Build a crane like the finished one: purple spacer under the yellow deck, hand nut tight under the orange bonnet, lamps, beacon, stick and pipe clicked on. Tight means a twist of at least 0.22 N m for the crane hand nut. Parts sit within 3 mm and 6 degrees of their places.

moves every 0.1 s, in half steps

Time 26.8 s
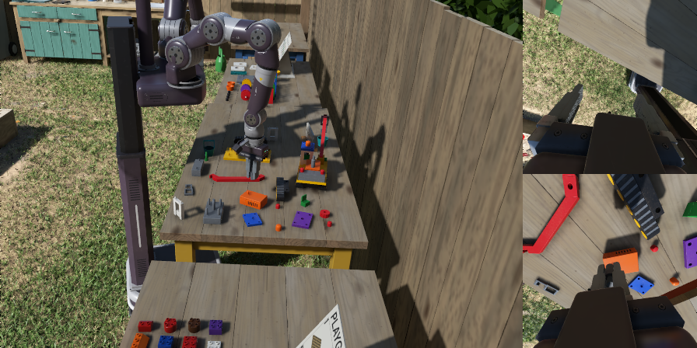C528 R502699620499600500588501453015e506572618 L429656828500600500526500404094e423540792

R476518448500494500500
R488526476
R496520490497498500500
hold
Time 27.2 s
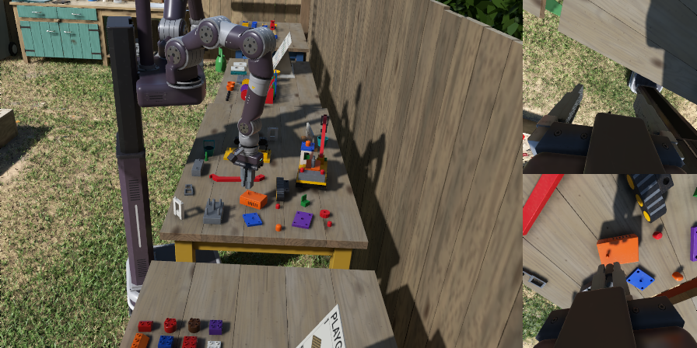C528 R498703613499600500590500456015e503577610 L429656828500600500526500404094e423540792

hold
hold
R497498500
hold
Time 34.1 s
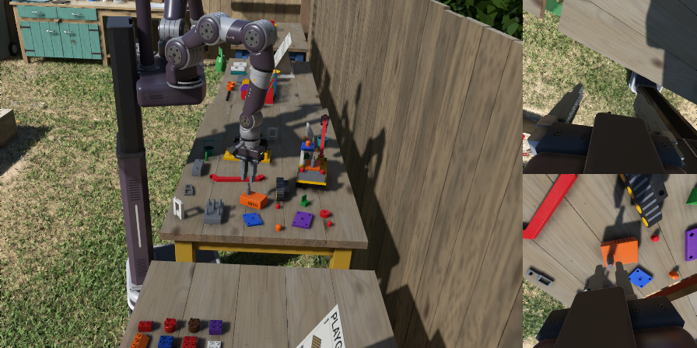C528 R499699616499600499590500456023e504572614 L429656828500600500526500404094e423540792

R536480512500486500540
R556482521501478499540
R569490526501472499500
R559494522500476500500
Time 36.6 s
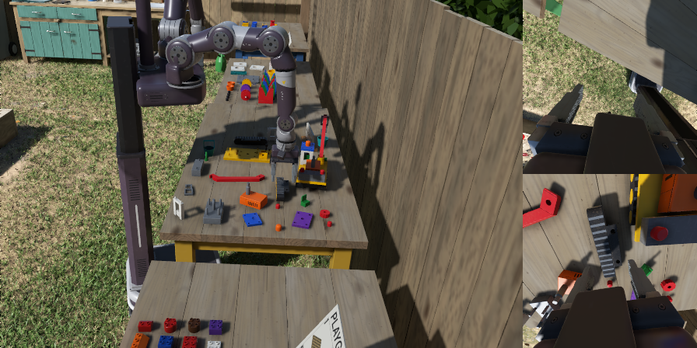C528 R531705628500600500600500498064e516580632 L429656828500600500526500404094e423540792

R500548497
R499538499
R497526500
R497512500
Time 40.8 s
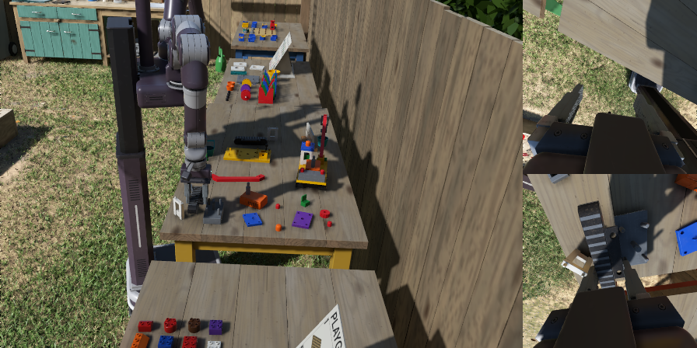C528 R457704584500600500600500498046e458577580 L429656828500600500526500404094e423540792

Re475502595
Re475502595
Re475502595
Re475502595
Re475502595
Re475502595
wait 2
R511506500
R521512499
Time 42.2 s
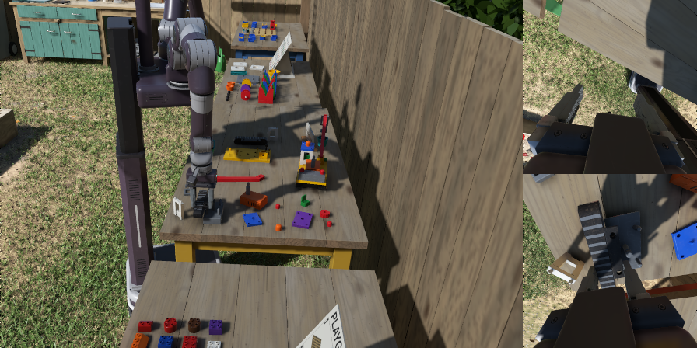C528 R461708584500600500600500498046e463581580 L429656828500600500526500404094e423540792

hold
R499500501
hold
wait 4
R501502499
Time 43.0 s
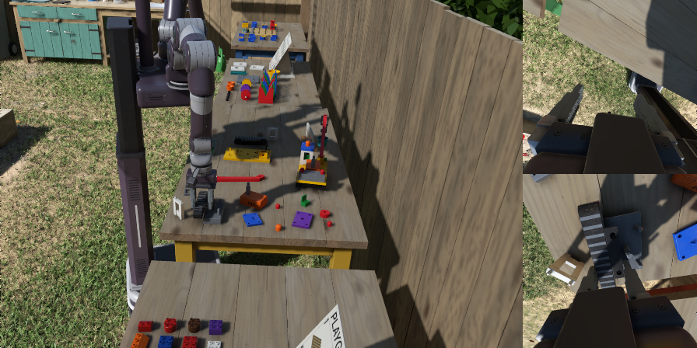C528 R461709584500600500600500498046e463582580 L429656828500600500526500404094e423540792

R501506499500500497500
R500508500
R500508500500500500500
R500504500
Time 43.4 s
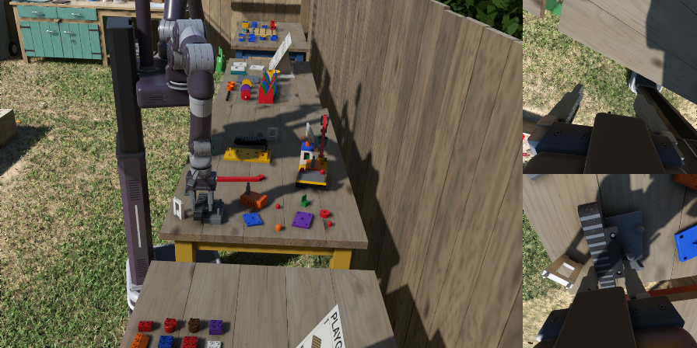C528 R461711583501600500600499499046e462583580 L429656828500600500526500404094e423540792

hold
hold
R500510500
R500520500
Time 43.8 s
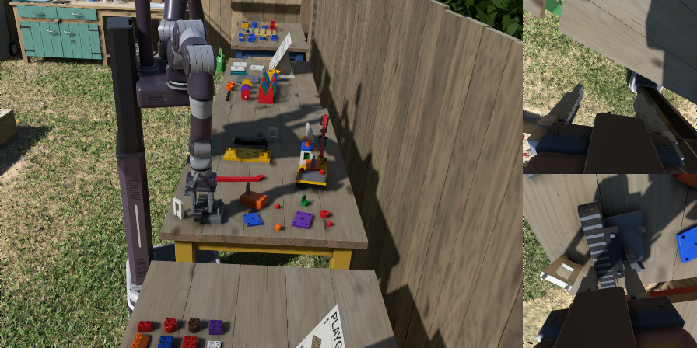C528 R461712583501600500600499499046e463585580 L429656828500600500526500404094e423540792

R500522500
R500516500
hold
hold
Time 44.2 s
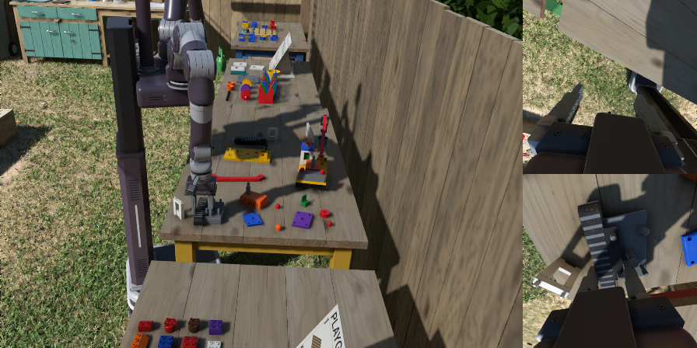C528 R461715583501600500600499499046e463588579 L429656828500600500526500404094e423540792

R500502500
hold
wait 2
R500500500500500500510
R500500500500500500508
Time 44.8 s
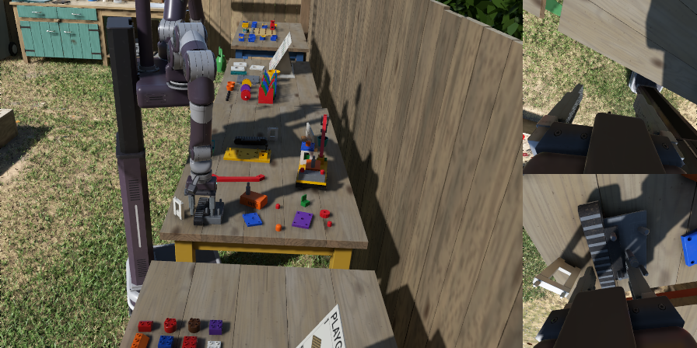C528 R461715583501600500600499499056e463588579 L429656828500600500526500404094e423540792

R500498500
R500486500
R500470500
R499456501
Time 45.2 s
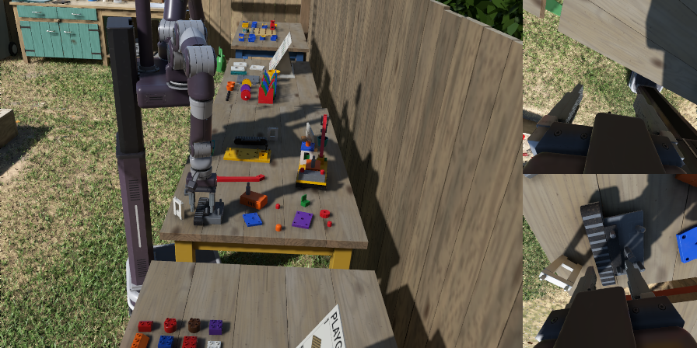C528 R461711583501600500600499499054e463585580 L429656828500600500526500404094e423540792

R499448501
R500450500
R500460500
R501478501
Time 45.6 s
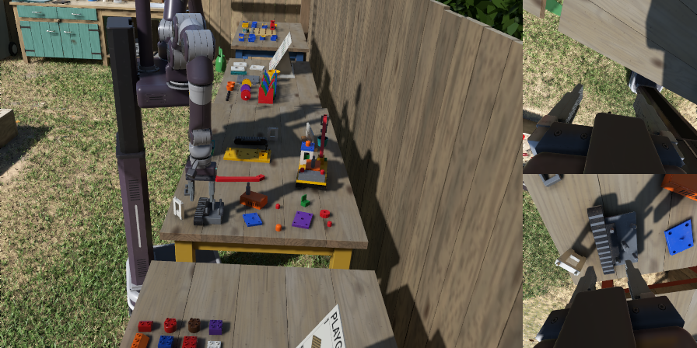C528 R461701583501600500600499499054e462575582 L429656828500600500526500404094e423540792

hold
hold
R499500499
hold
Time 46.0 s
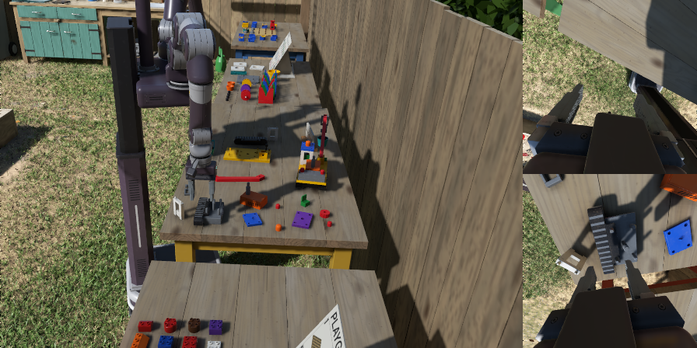C528 R461701583501600500600499499054e462574582 L429656828500600500526500404094e423540792

hold
hold
R511486517500498500511
R524476537500494500500
R536476559500488500500
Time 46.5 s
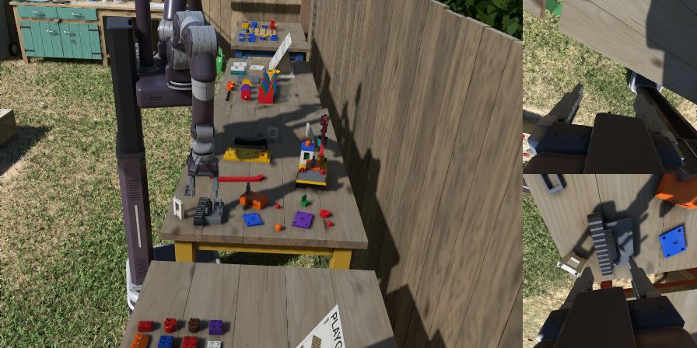C528 R464698587501600500600499501065e465571584 L429656828500600500526500404094e423540792

R546480578500478500500
R550484588500470500500
R548488592500464500500
R547490593501458499500
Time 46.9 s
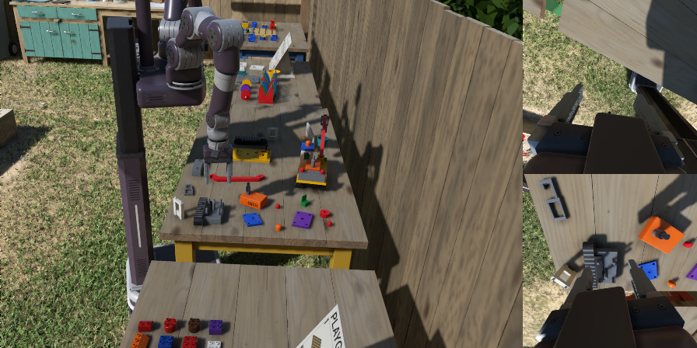C528 R474695606500600499598500522065e482569597 L429656828500600500526500404094e423540792

R544492596501454499500
R544492599501452499500
R542492597501450499500
R538494599501448499500
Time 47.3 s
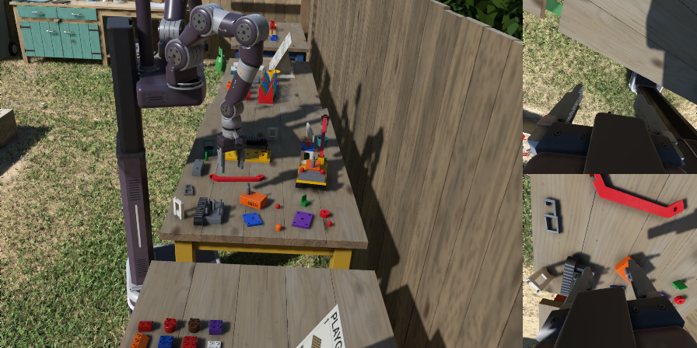C528 R484693627500600499583501555065e500568620 L429656828500600500526500404094e423540792

R537496600501448499500
R535496601504448499500
R535496601504450499500
R532498601501454499500
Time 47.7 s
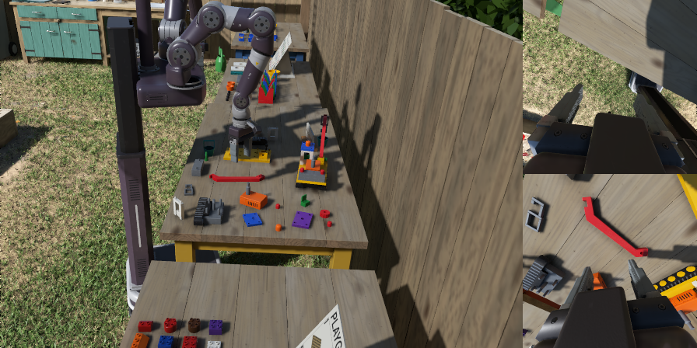C528 R492692649501600499556500583065e506567650 L429656828500600500526500404094e423540792

R530498601503458500500
R527498601503460500500
R527498601503462500500
R525500603503468500500
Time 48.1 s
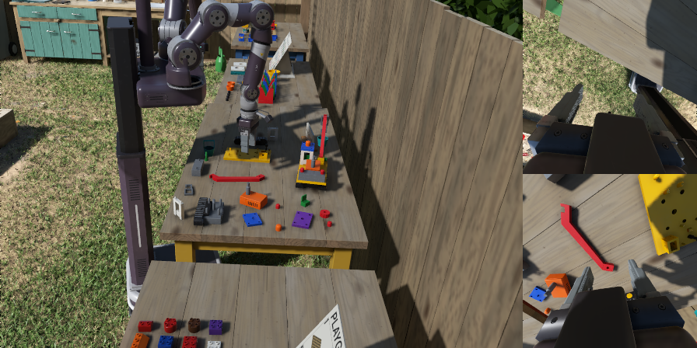C528 R498692672501600499529501596065e502565674 L429656829500600500526500404094e423540792

R524500604503472500500
R521500604503476500500
R520500600503478500500e484504570 Le499500499
R515500582501484499500
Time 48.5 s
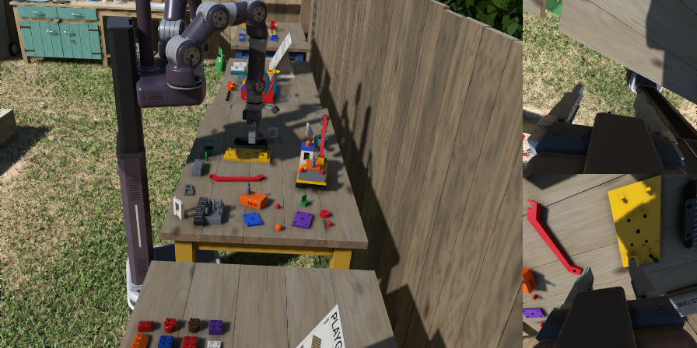C528 R502692695500600500510500599065e496565691 L429656828500600500526500404094e423540792

R511502564501490499500
R508502555500490500500
R507500562500490500500
R505502581501490499500
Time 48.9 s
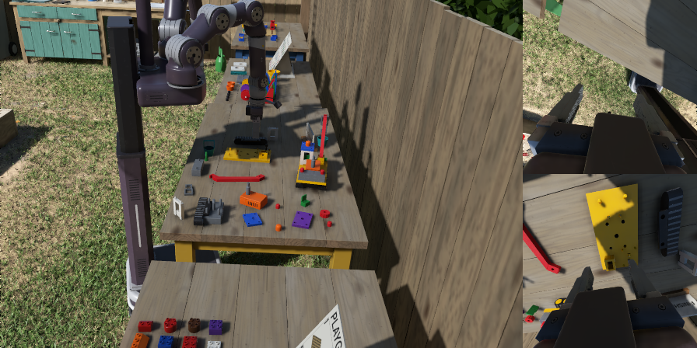C528 R504693709500600499502501600065e492567699 L429656828500600500526500404094e423540791

R507504598501490499500
R505508605501490501500
R503510602501494501500
R499514595
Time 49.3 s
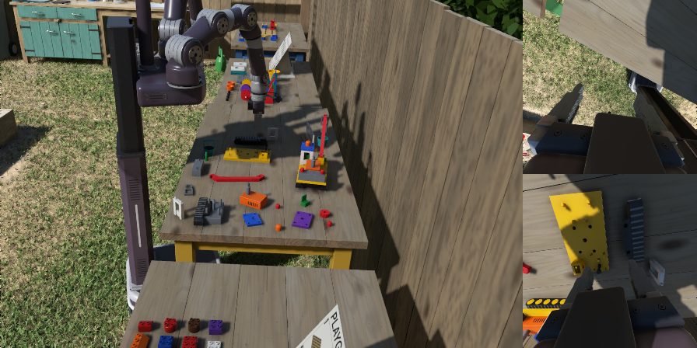C528 R506695732500600499496501600065e487574709 L429656829500600500526500404094e423540791

R498520576
R499528548
R499528523
R498516507
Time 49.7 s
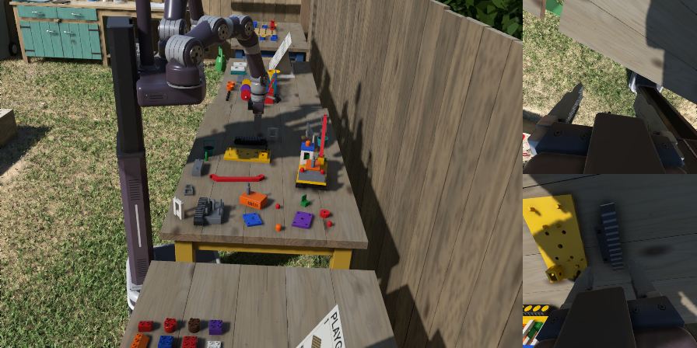C528 R506700744500600499496501600065e484584714 L429656829500600500526500404094e423540791

hold
hold
hold
hold
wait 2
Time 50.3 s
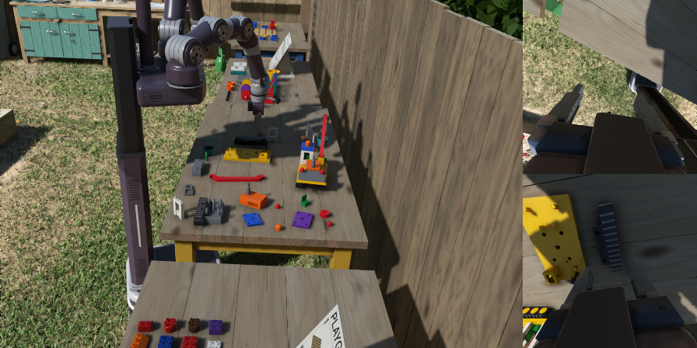C528 R506701745500600500496500600065e484584714 L429656828500600500526500404094e423540791

hold
hold
R499498496
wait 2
R497518500
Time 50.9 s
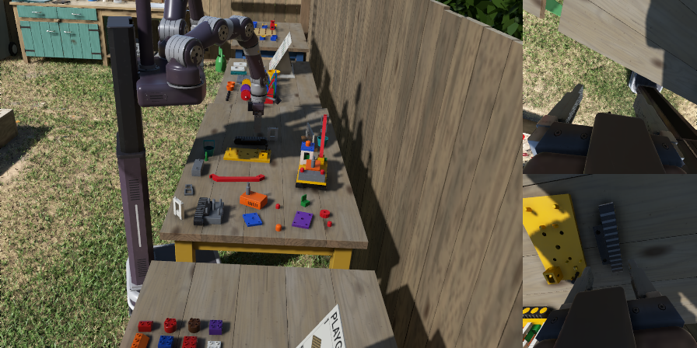C528 R506701744500600500496500600065e484584714 L429656828500600500526500404094e423540791

R496538501
R497546500
R499546499
R499540499
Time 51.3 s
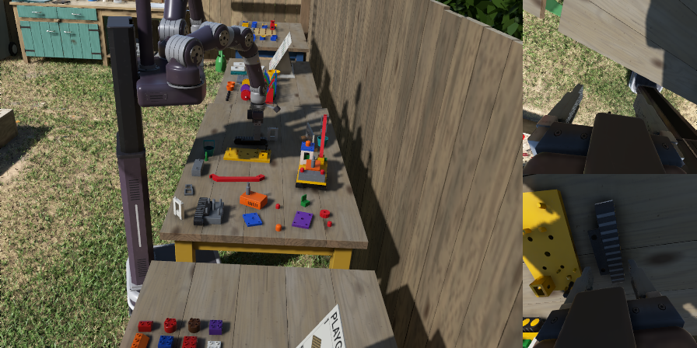C528 R505712745500600500496500600065e484594715 L429656829500600500526500404094e423540791

R499528499
R499512499
R499502496
hold
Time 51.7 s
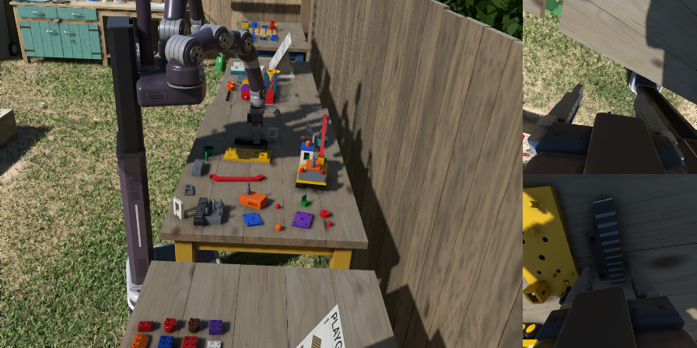C528 R505715745500600500496500600065e484598715 L429656828500600500526500404094e423540791

R499498499
hold
R499498499500500500460
R500498497500500500460
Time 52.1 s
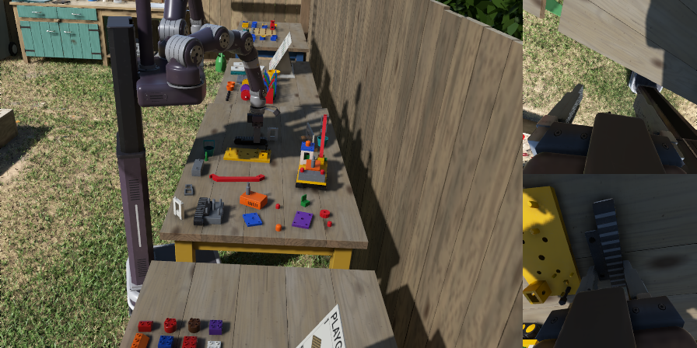C528 R505715745500600500496500600046e484598715 L429656828500600500526500404094e423540791

R500498497500500500460
R499498499500500500490
R499498499500500500490
R497498497501500499490
hold
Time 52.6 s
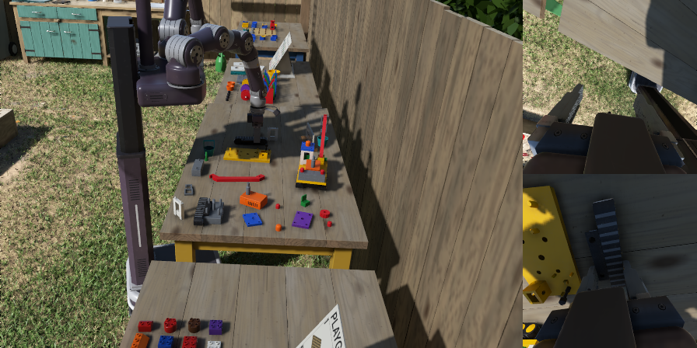C528 R505715745501600500496500600046e484598715 L429656828500600500526500404094e423540791

hold
R501498499500500500500
hold
R499498499
hold
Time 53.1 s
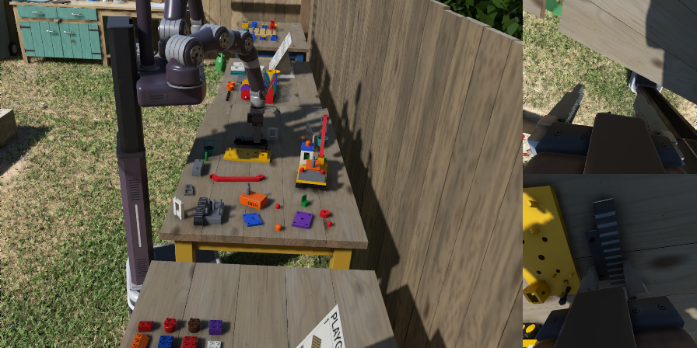C528 R505715745500600500496500600046e484598715 L429656828500600500526500404094e423540791

hold
hold
R499478496
R496458490500502500500
R484454468500508500500
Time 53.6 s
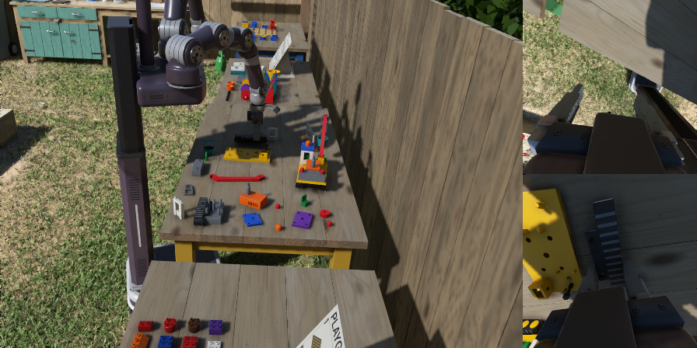C528 R505710744501600500497500600046e484593714 L429656829500600500526500404094e423540791

R472460441500514500500
R466470420500518500500
R462480407499522501500
R463486403499524501500
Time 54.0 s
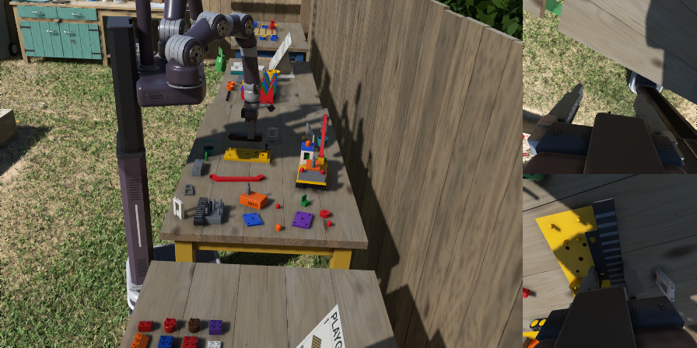C528 R498704729501600501510499600046e485580711 L429656828500600500526500404094e423540791

R465488401499526501500
R466488400499526501500
R468490399499528501500
R470492399499530501500
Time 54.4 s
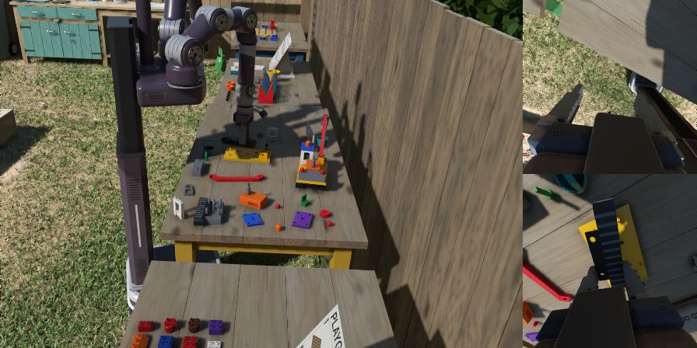C528 R491702707500600501530499595046e488575704 L429656828500600500526500404094e423540791

R473492399500532500500e534496466 Le499500499
R475494397499532499500
R476496396497532500500
R479496399499532501500
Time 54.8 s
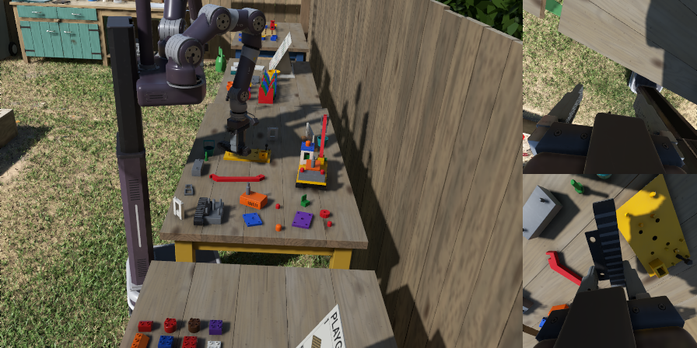C528 R486700685500600500552500585046e497575693 L429656828500600500526500404094e423540791

R482494399500532500500
R482496396499534499500
R483496395497534500500
R486496395497534500500
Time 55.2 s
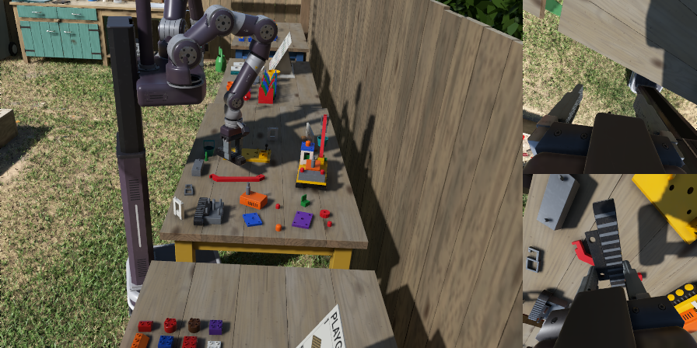C528 R482699663500600501572500569046e507578670 L429656828500600500526500404094e423540791

R489498395499534499500
R490498396499532499500
R492498395499532501500
R495498395499532501500
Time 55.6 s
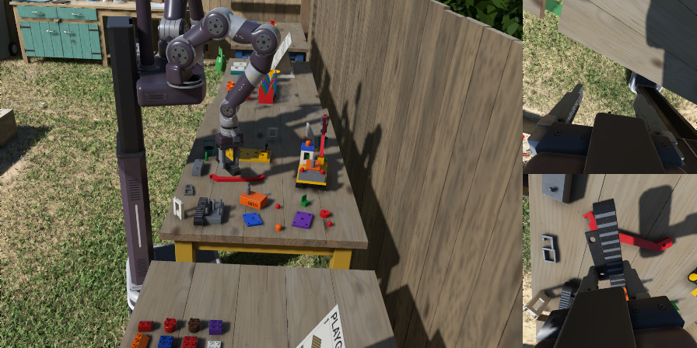C528 R480699640500600501587499549046e508579633 L429656828500600500526500404094e423540792

R497498395497532500500
R500498395497530500500
R502500394499528501500
R504500394499528501500
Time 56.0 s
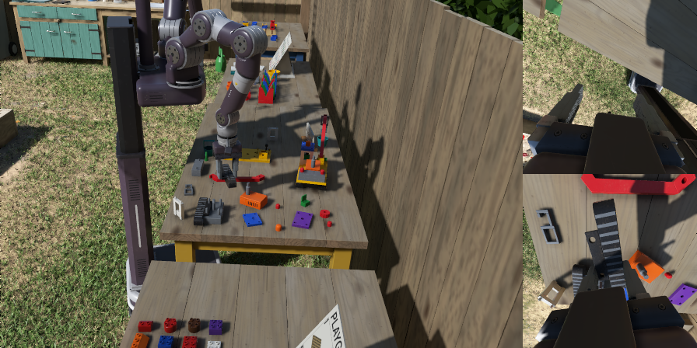C528 R480699618500600501596500527046e495575605 L429656828500600500526500404094e423540792

R507500394497528500500
R512500396499526499500
R513502397500522500500
R514504401499520501500
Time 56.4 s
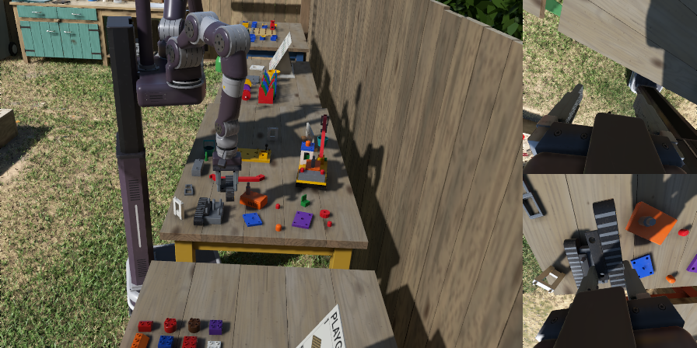C528 R481699595501600500600499508046e483572592 L429656828500600500526500404094e423540791

R515508414499518501500
R513516444499510499500
R506524472499504499500
R503516492
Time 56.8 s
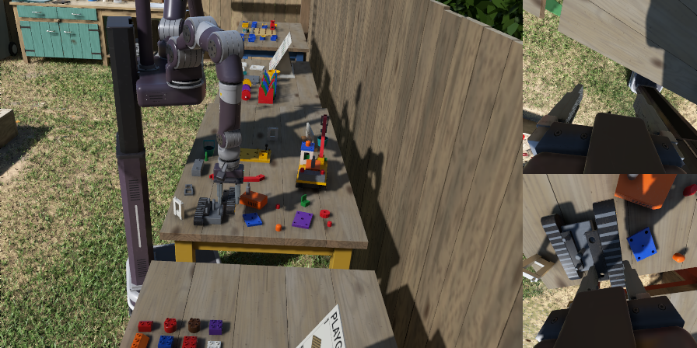C528 R484703582500600500600500499046e480576587 L429656828500600500526500404094e423540791

R500504500
R499498501500500500500
hold
hold
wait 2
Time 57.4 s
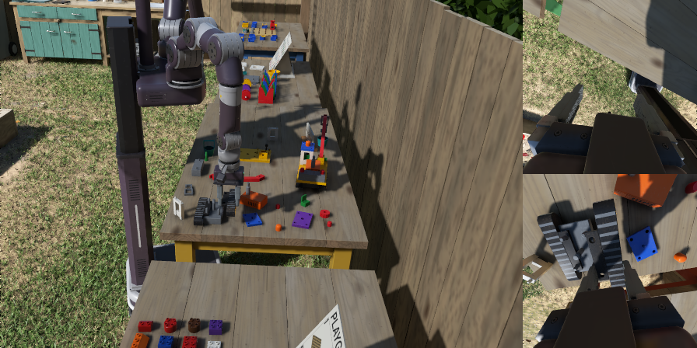C528 R484704582500600500600500499046e481577587 L429656828500600500526500404094e423540791

hold
hold
R500500503
hold
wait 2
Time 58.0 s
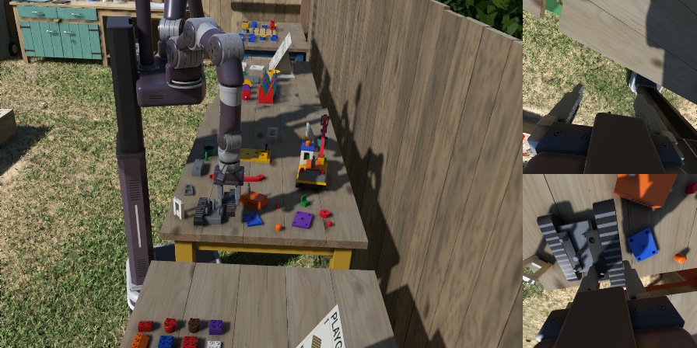C528 R484704582500600500600500499046e481577587 L429656828500600500526500404094e423540791

R487504504
R477510508
R476512506
R483512505
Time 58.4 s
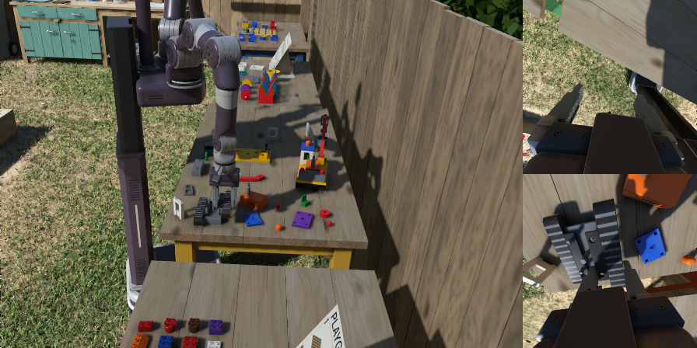C528 R480706583500600500600500499046e479579586 L429656828500600500526500404094e423540791

R491512503500500503500
R496510501e506512492 Le499500499
R500506500500500500500
hold
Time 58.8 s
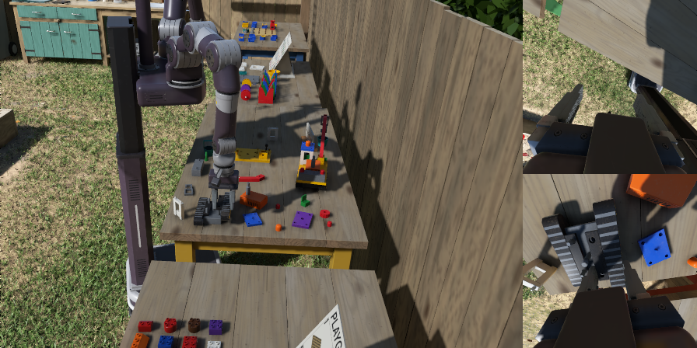C528 R479708583499600500600501499046e479581585 L429656828500600500526500404094e423540791

hold
hold
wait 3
R497502500
R497504500
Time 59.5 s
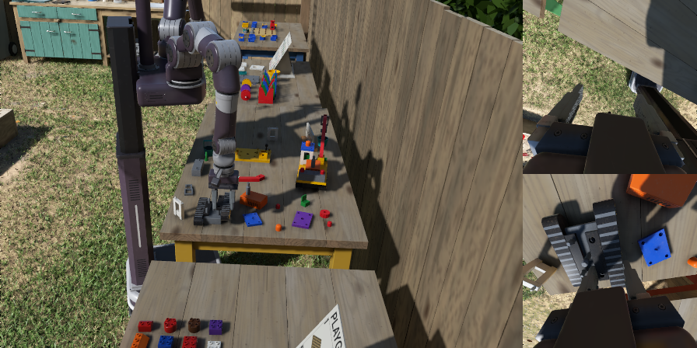C528 R479709583499600500600501499046e479582585 L429656828500600500526500404094e423540791

R497506500
R499508501
hold
hold
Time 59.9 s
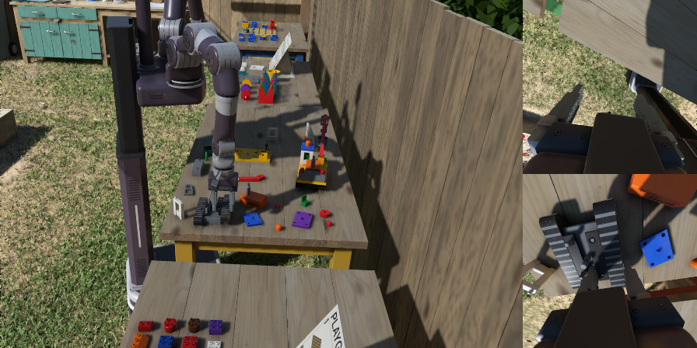C528 R479710583499600500600501499046e479583584 L429656828500600500526500404094e423541791

hold
R500510500
R500520500
R500520500
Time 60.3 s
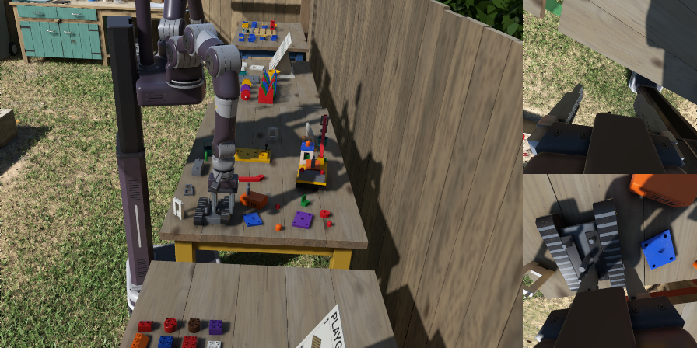C528 R479713583499600500600501499046e479586584 L429656828500600500526500404094e423541791

R500516500
R499508501
hold
hold
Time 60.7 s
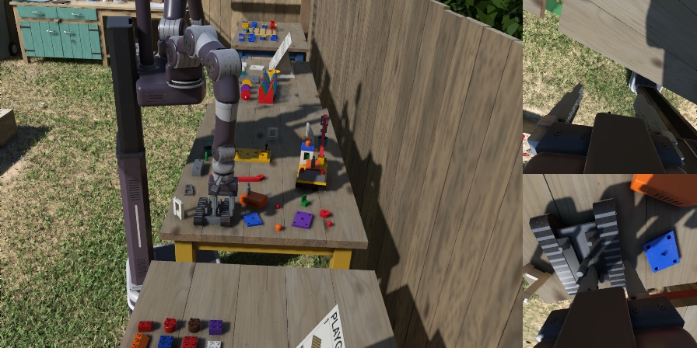C528 R479715584500600500600500499046e479588584 L429656828500600500526500404094e423540791

hold
R500500500500500500510
R500500500500500500508
hold
hold
